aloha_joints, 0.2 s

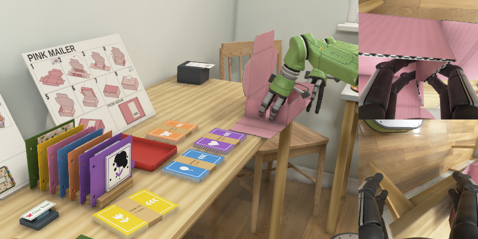R joints 36 -20 51 60 160 139 11, 387 -261 756, 6 60 -79, 6 79 61, 124, tips 18 -71 147, 18 70 148, -18 68 148, -18 -70 148. L joints -19 -35 62 77 25 -100 -41, 468 90 802, 36 -1 -93, 1 100 -1, 0, tips 17 8 144, 18 -6 144, -18 -6 144, -18 8 144. Torso joints 686. Base. Camera 124 1471 1278, 41 -84 -34, -89 -45 2
[-0.334, -0.613, 1.077, 1.340, 0.435, -1.748, -0.715, 0.00, 0.017, 0.008, 0.144, 0.018, -0.006, 0.144, -0.018, -0.006, 0.144, -0.018, 0.008, 0.144, 0.631, -0.353, 0.892, 1.039, 2.788, 2.433, 0.189, 0.99, 0.018, -0.071, 0.147, 0.018, 0.070, 0.148, -0.018, 0.068, 0.148, -0.018, -0.070, 0.148, 0.686, 0.000, 0.000, 0.000]

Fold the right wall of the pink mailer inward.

[-0.333, -0.607, 1.056, 1.332, 0.423, -1.720, -0.725, 0.00, 0.019, -0.008, 0.136, 0.018, 0.018, 0.130, -0.018, 0.019, 0.129, -0.018, -0.017, 0.130, 0.592, -0.424, 0.993, 1.102, 2.715, 2.540, 0.182, 0.77, 0.018, -0.056, 0.150, 0.018, 0.047, 0.152, -0.018, 0.046, 0.152, -0.018, -0.047, 0.152, 0.685, 0.000, 0.000, 0.000]
